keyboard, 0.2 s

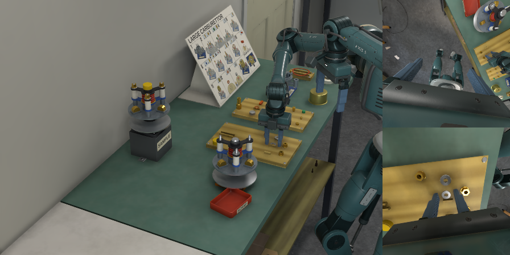R 276 1170 1817, 0 100 0, 94 0 -35, 36. L 377 806 1477, 0 100 0, -29 0 96, 110. Base. Camera 1198, -1 52 85, 100 2 0

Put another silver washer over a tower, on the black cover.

R> x22
